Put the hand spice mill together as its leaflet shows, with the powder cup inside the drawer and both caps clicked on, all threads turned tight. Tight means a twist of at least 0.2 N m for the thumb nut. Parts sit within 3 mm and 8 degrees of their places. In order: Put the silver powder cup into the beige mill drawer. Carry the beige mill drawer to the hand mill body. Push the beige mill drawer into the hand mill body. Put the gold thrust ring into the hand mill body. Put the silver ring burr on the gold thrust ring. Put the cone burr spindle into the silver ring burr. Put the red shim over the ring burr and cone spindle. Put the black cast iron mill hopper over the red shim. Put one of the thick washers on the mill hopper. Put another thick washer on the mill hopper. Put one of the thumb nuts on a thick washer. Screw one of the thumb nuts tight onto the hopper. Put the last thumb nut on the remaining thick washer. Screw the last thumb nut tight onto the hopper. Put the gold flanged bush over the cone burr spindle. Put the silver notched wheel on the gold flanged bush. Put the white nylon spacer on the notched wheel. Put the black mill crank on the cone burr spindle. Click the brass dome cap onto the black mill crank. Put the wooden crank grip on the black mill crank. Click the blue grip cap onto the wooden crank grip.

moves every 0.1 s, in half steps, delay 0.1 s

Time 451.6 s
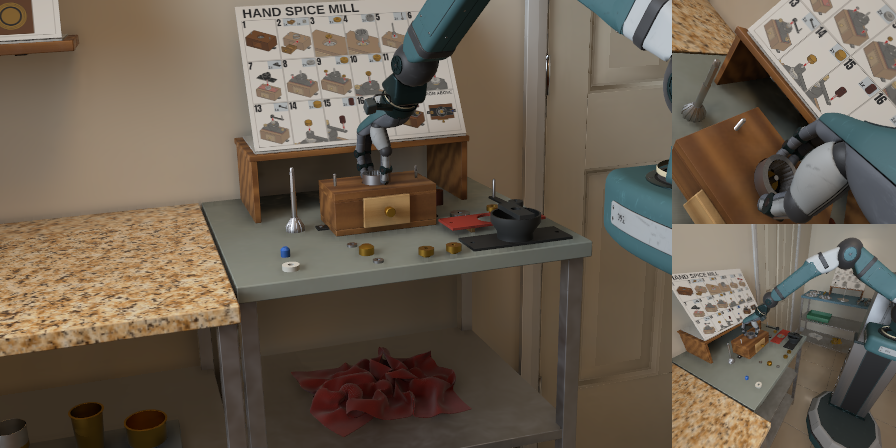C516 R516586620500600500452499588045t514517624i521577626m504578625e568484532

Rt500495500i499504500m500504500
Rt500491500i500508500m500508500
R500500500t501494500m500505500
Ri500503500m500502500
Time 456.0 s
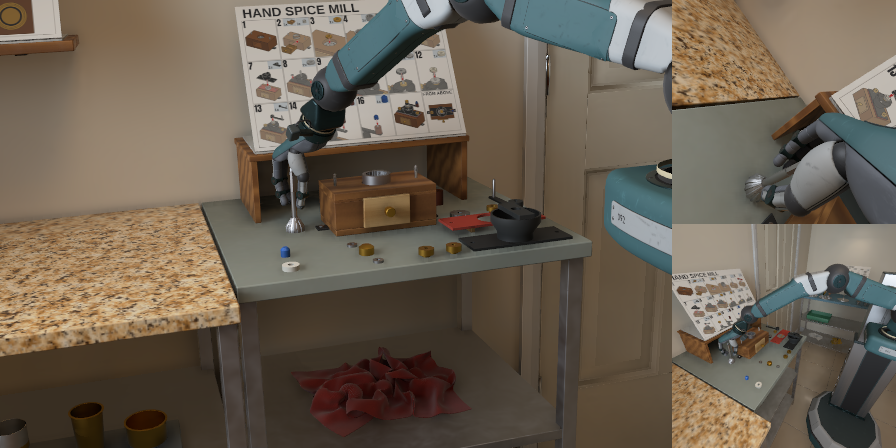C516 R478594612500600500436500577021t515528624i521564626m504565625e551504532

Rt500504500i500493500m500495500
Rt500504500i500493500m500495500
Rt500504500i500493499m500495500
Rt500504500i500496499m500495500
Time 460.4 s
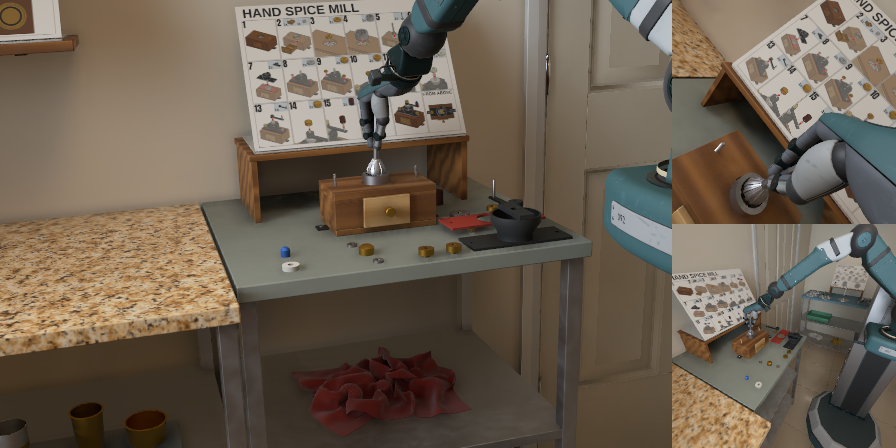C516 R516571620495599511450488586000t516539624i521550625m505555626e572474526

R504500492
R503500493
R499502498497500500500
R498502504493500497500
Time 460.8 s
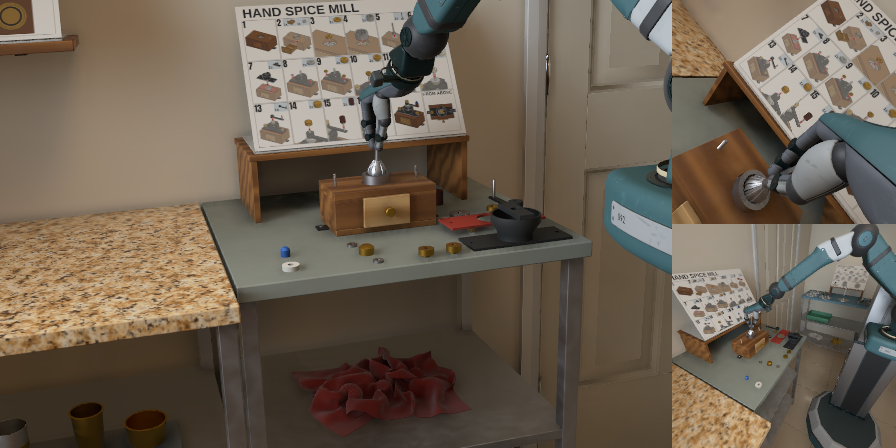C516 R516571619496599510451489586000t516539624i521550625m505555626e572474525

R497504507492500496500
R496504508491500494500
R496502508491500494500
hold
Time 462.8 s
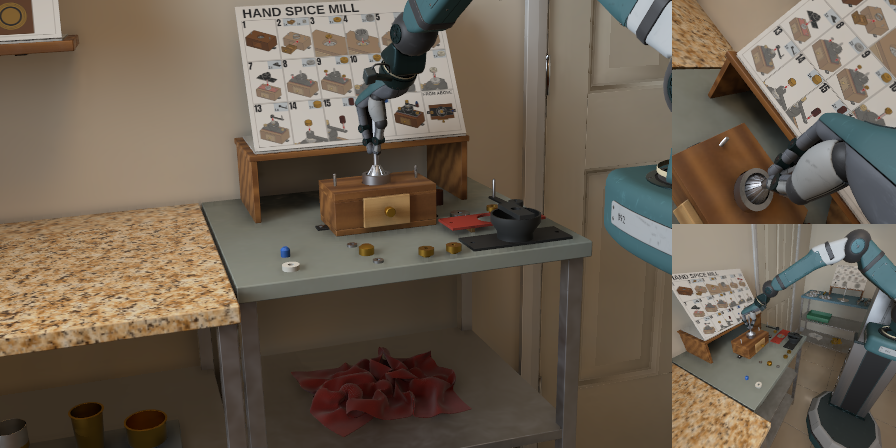C516 R515573621501600502450499587000t516539624i521550625m505555626e570479529

R499504498
R500508497
R500514497
R500520500
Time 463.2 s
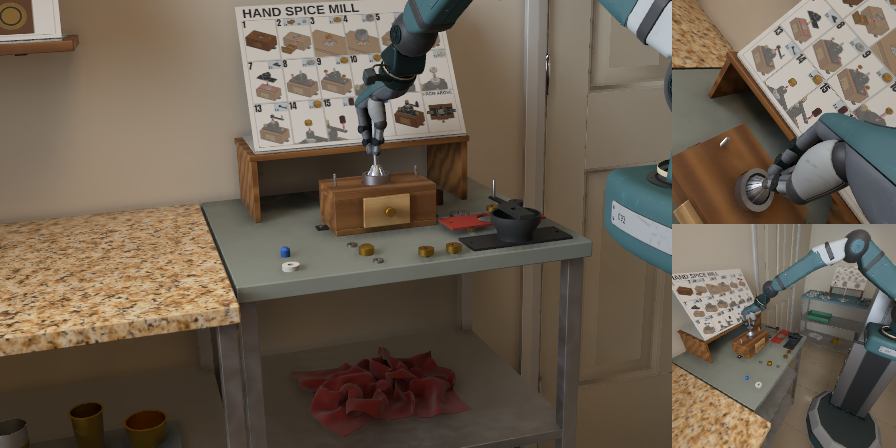C516 R515574621500600502450498587000t516539624i521549625m505555625e570479529

R500520500
hold
hold
R499504498
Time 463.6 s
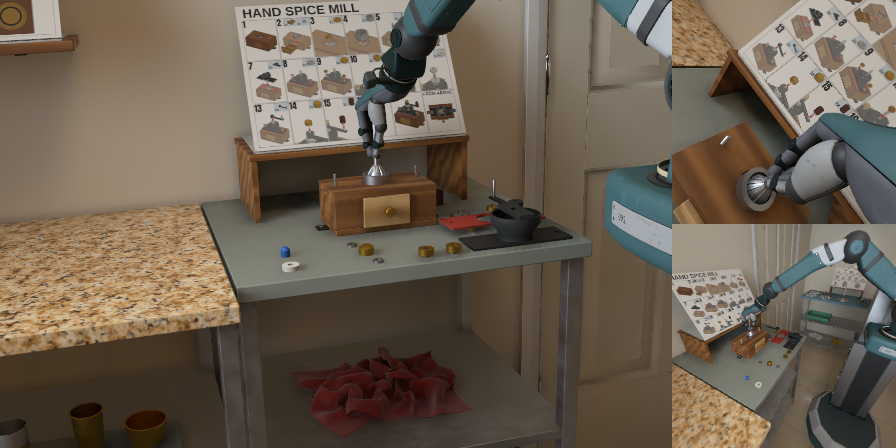C516 R515575621500600502450498587000t517539624i521548624m505554625e570479529

R499496498
R500488500
R500484500t497509497m500493497
R500486500
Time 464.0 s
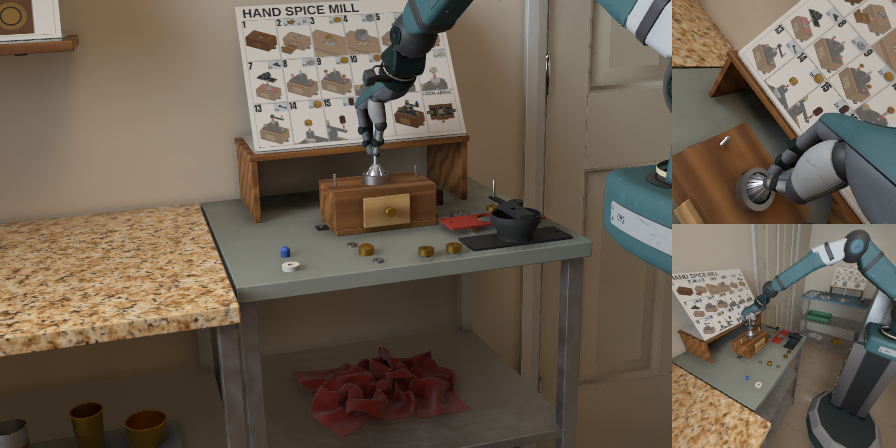C516 R515573621501600502450499587000t517539624i521549625m505555625e570479529

hold
hold
R500502500
R498504501
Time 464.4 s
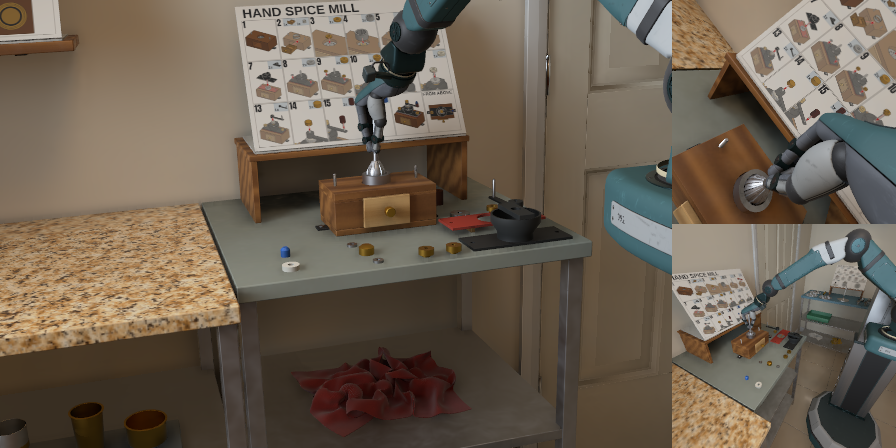C516 R515573621501600502450499587000t516539624i521549625m504555625e570478529

R498504501
R498502501
hold
R499500498
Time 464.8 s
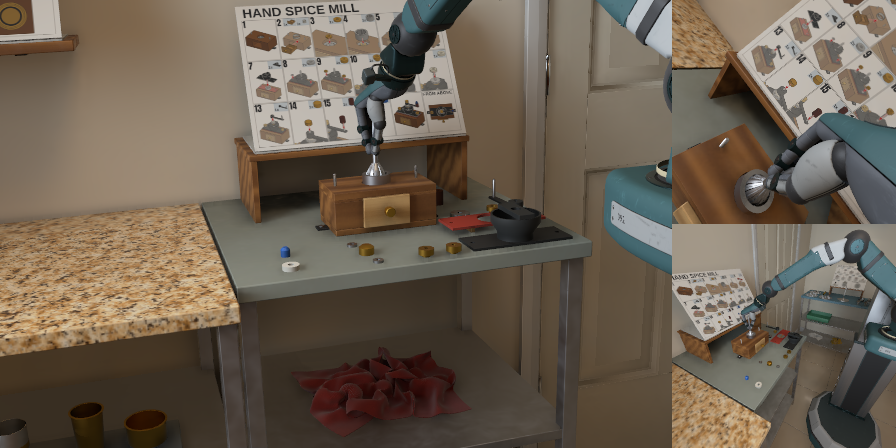C516 R515573621501600502450499587000t516539624i521549625m504555625e570479529

R500500497
R503500498
R503500500
R502502503
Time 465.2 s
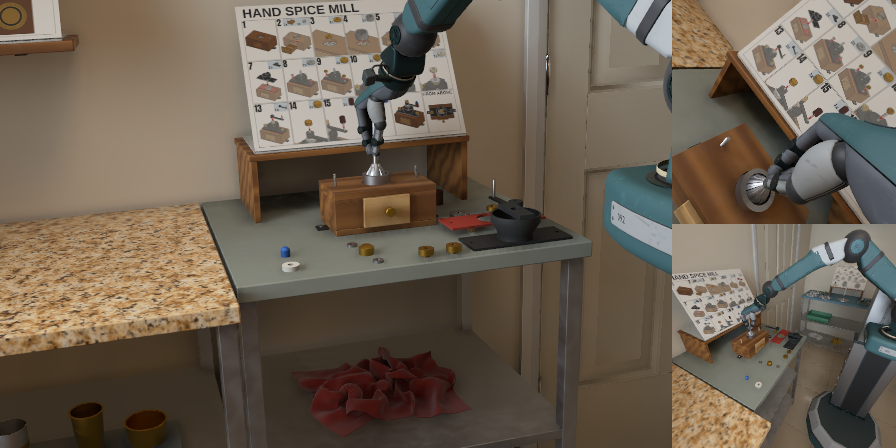C516 R515574621501600502450499587000t516539624i521549625m504555625e570479529

R500502503
R497500502
R497502500
R500506497t496508497i500499500
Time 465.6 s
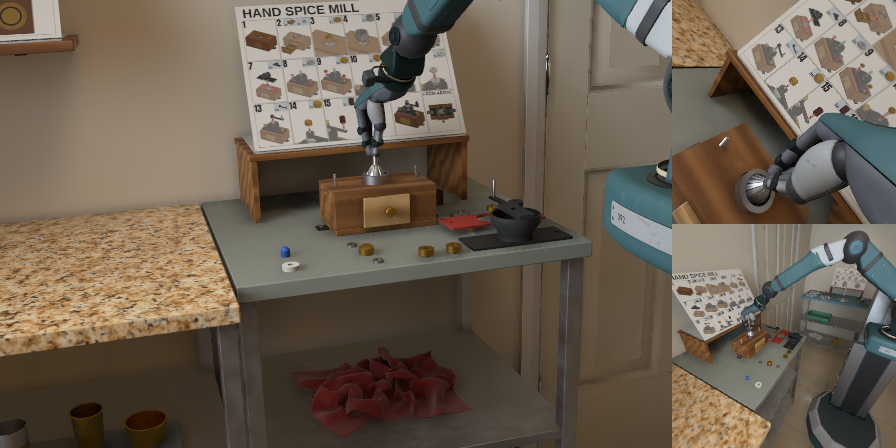C516 R515574621501600502450499587000t516539624i521549625m504555625e570480529

R502512496
R502512499
R500508500
hold
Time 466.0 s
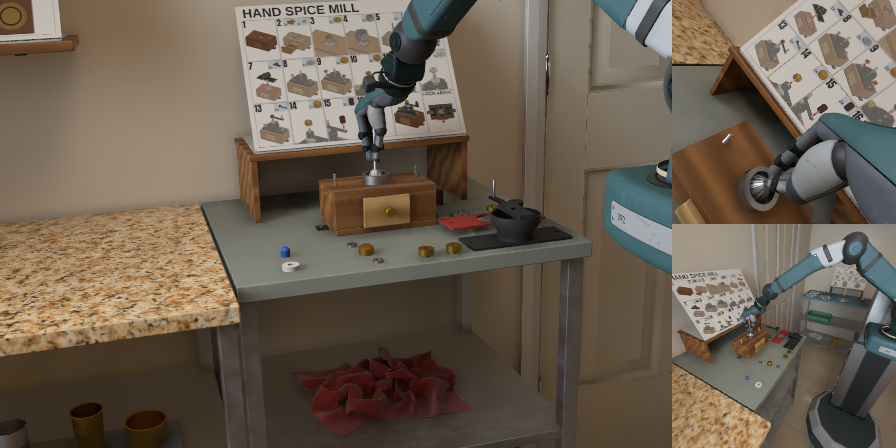C516 R515577621501600502450499587000t516539624i521549625m504555625e569480530

hold
hold
R500500500t498504499m500496499
Rt501500500i500499500m500499500
Rt500498500i500502500m500502500
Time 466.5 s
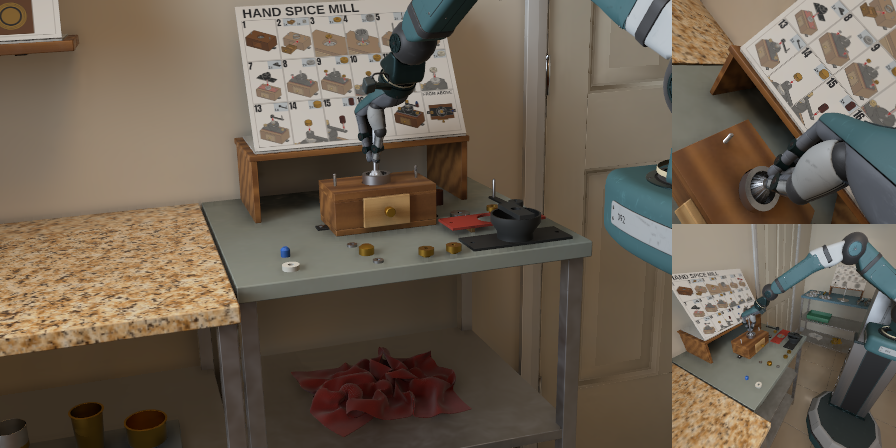C516 R515577621501600502450499587000t516538624i521549625m504555626e569481530

Rt500496500i500507501m500504499
Rt499490500i501516501m500509499
Rt499489500i500519501m500511500
Ri500511499m500507500
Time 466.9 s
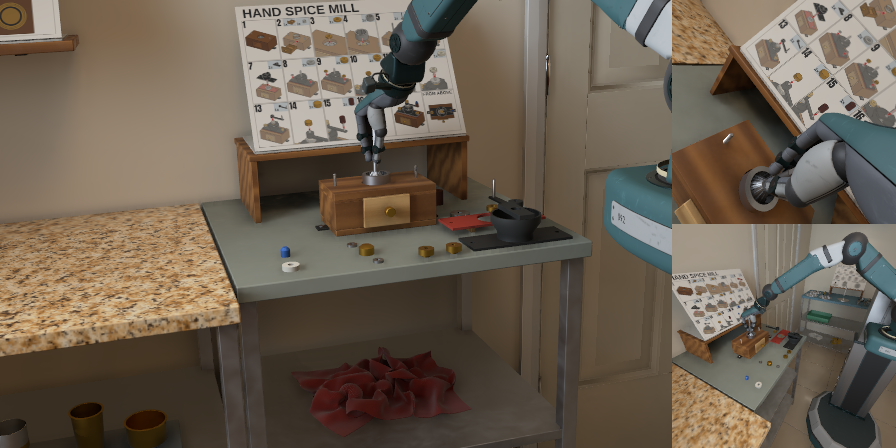C516 R515577621500600502450499587014t516532624i522559626m504562625e569480530

Rt500498500i499504499
hold
Rt500501500
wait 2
R527494500500504500500t500488500i500512500m500512500
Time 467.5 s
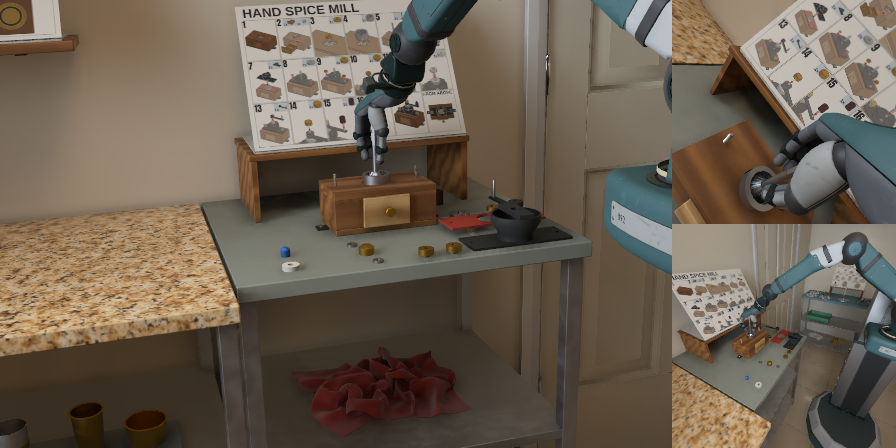C516 R515577621501600502450499587024t515527624i521567625m504567625e569480530

R555492498500508500500t500476500i500524500m500524500
R572496481500510500500t500476500i500523500
R575508464498510501500m501515500
R580518464498512501500
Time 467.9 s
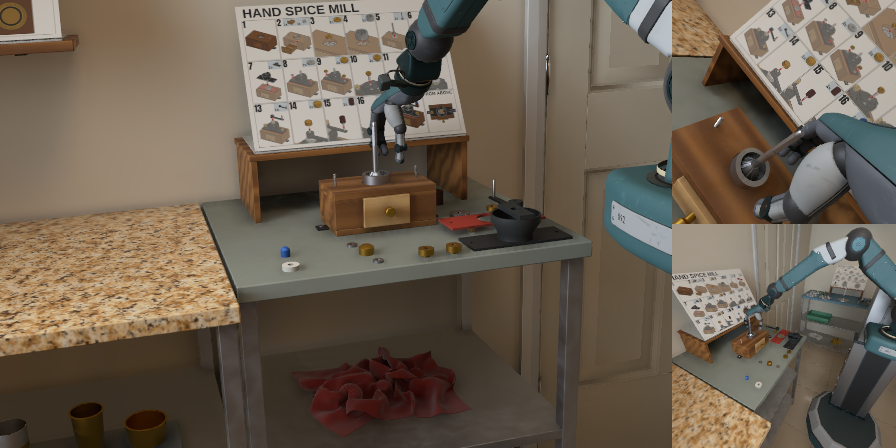C516 R526576618500600502455499589069t515505625i521590625m504589625e575474527

R585524472497512500500
R585532479499512498500i500501500
R581540483500512500500
R573552478500512500500
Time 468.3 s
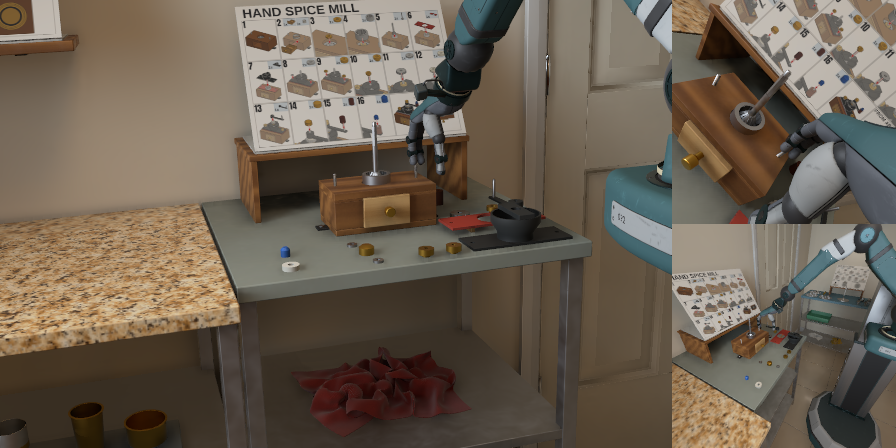C516 R541581613500600501462499593077t515501624i521592625m505593626e580470526

R563560475497510500500
R547554477497508500500
R532542483
R522530487500502500500
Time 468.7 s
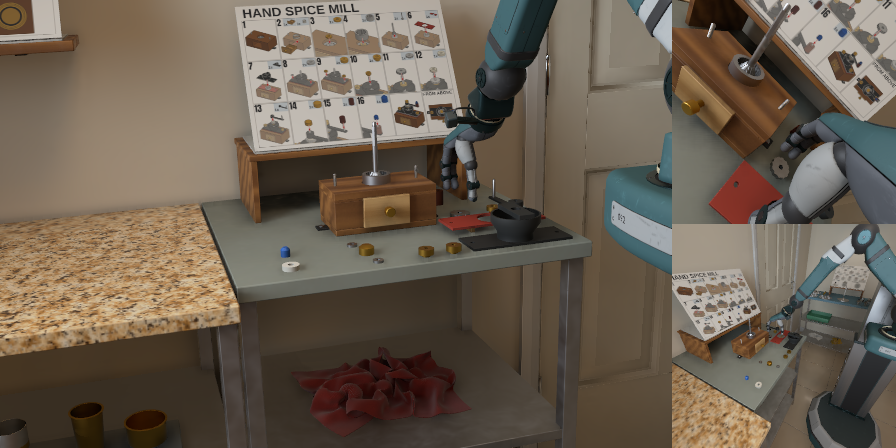C516 R555593608500600500470500595077t515501624i521593625m505593626e584472529

R518524490500502500500
R510514493
hold
hold
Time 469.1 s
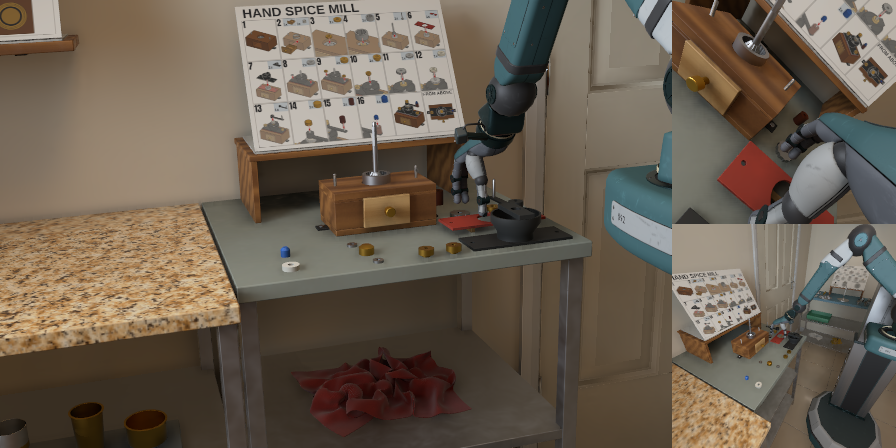C516 R557598606500600500471500596077t515501624i521593625m505593626e584473530

hold
R501518502
R501536502
R500540500
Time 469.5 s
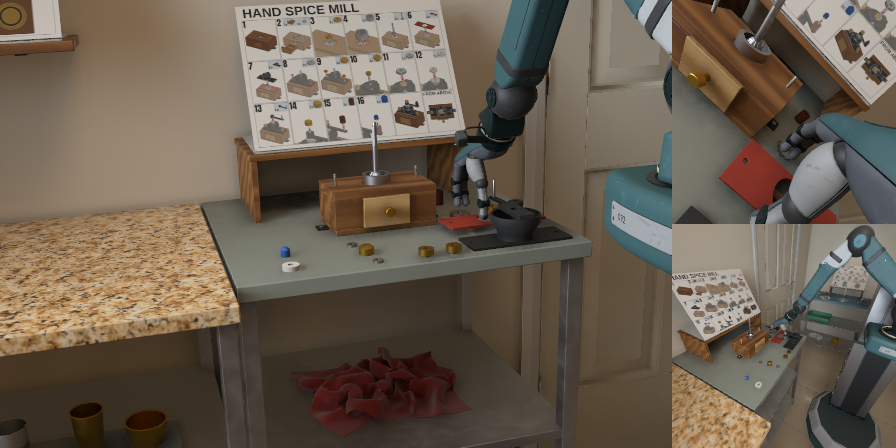C516 R558601606500600500471500596077t515501624i521593625m505593626e584476532

R500528500
R500514497
hold
hold
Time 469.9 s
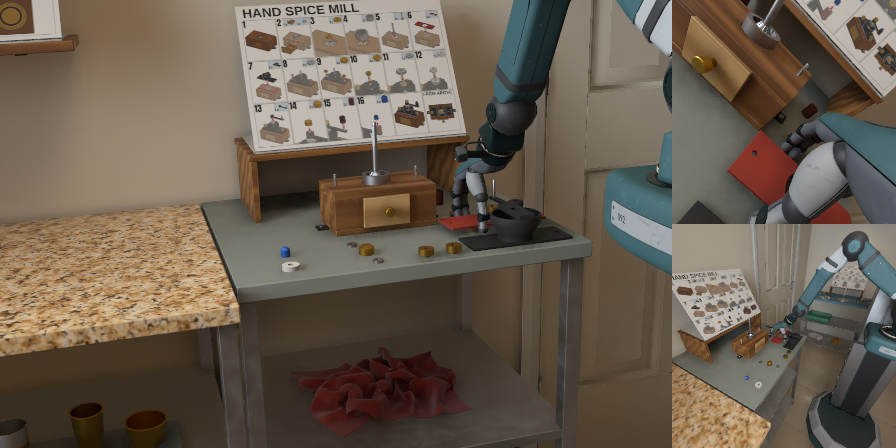C516 R557605606500600500471500596077t515501624i521593625m505593626e583478534

R500500500
Rt500505500i500494500m500495500
hold
Rt500505500i500494500m500495500
Rt500505500i500494500m500495500
Ri500494500m500495500
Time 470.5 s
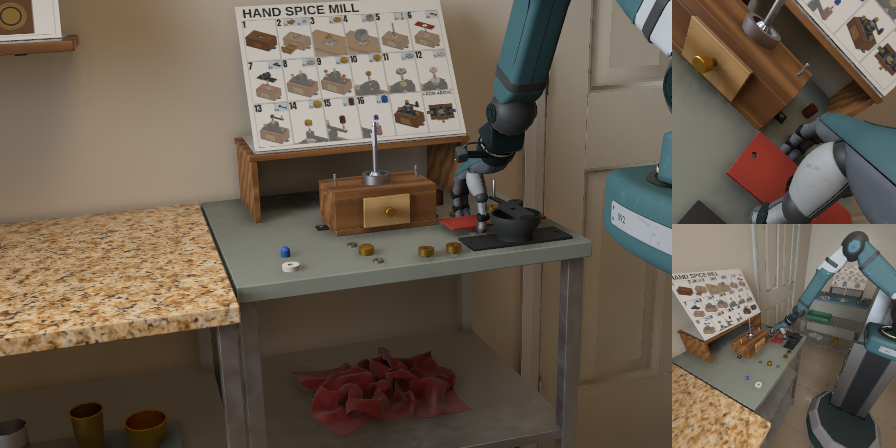C516 R557605606500600500471500596066t515506624i521586625m505588626e583478534

Rt500499500i500499500m500495500
Rt500501500i500499500m499500500
Rt500510500i500495500m500499499
Rt501518499i500490500m500497499
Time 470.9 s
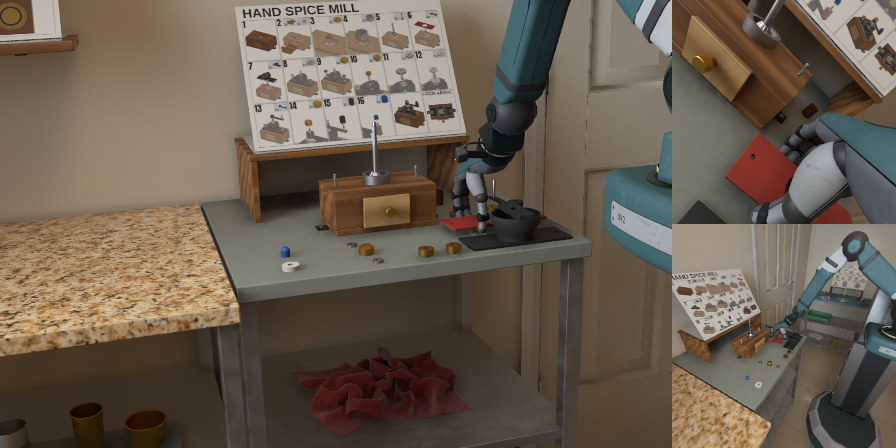C516 R557605606500600500471500596064t515506624i521584625m504585626e583478534

Rt501522498i500487499m500493499
Rt501520498i500486499
Rt501521498i499485499m500492499
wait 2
R506476501
R513448505500500497500
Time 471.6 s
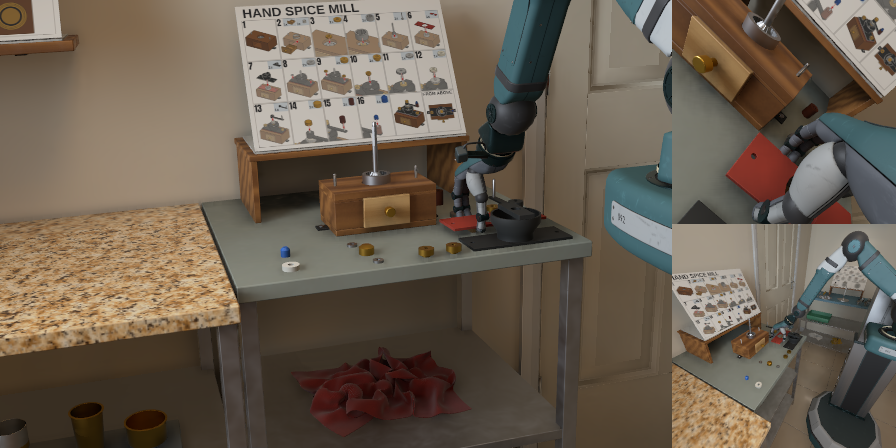C516 R558605606500600500471500596061t515508624i521584625m504584625e584477533

R517426525
R517416542500500497500
R514412554500502497500
R513412560500502497500
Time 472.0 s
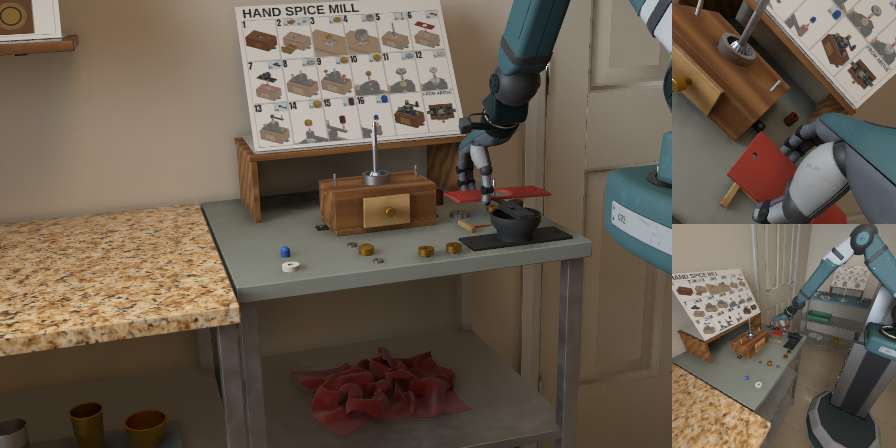C516 R561589612502600501471500596061t515508624i521584625m504584625e587470528

R511412561
R510412559500500497500
R510416556
R510422552502502499500
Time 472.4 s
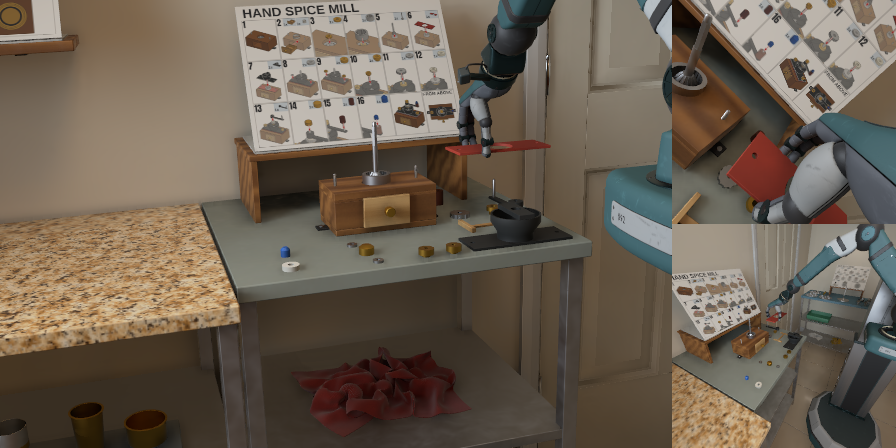C516 R563571624504600501472500596061t515508624i521584625m504584625e590468526

R508440539
R507458527502500499500
R504468519
R502476513
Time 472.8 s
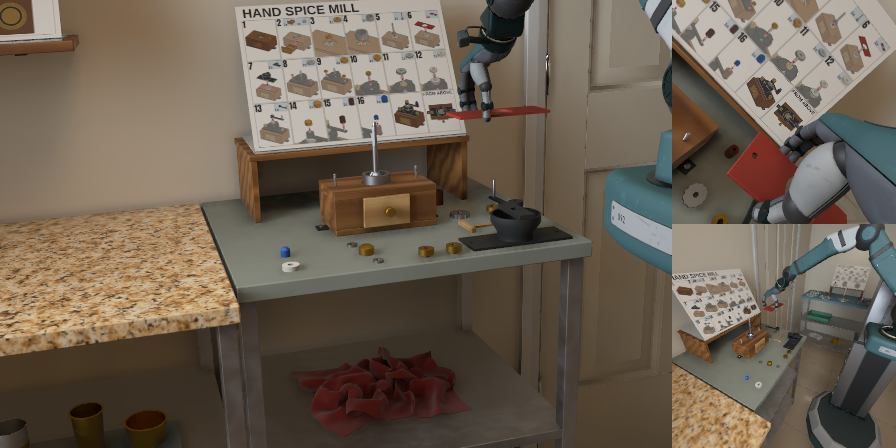C516 R564560631504600501473500596061t515508624i521584625m504584625e590468526

R502486506
hold
hold
hold
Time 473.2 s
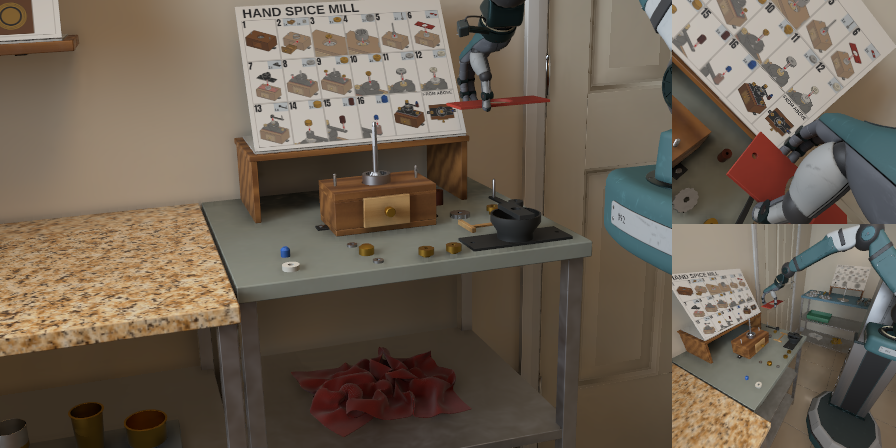C516 R564556633505600502473500596061t515508624i521584625m504584625e590468526

B503500500
B512500500
B525500500
B539500500
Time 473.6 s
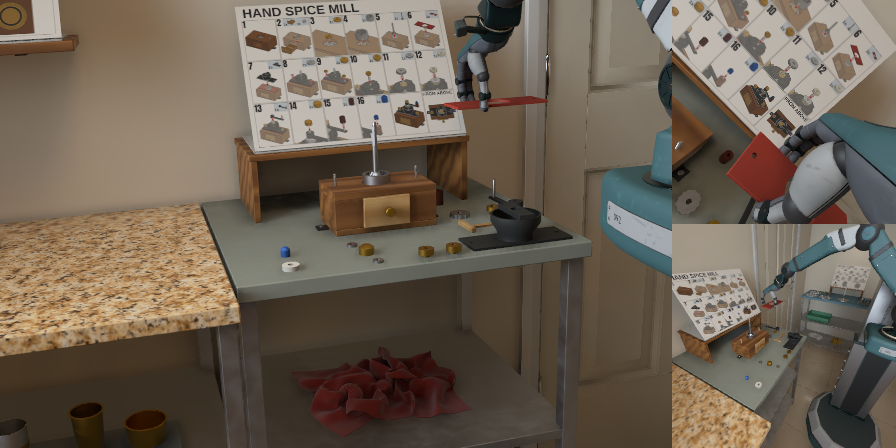C516 R560556632504600502473500596061t515508624i521584625m504584625e586468525

B550500500
B558500499
B562500499
B564500499
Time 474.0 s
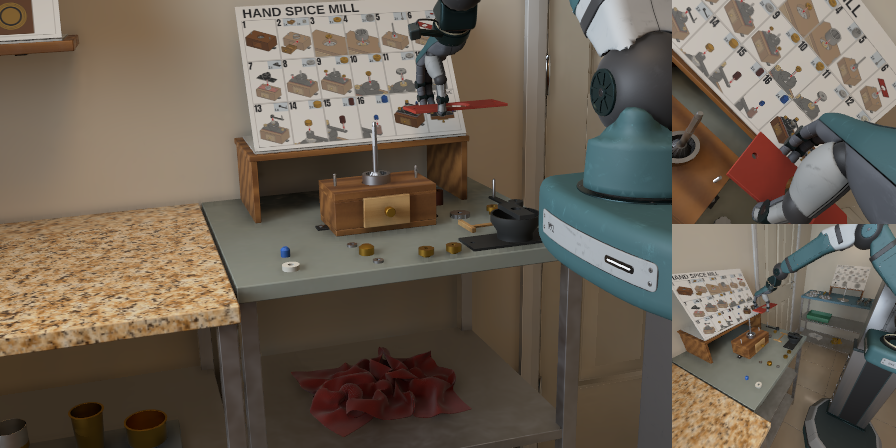C516 R540556627505600502473500596061t515508624i521584625m504584625e570468521

Rt500521498 B564500499
B560500499
B552500499
B542500499
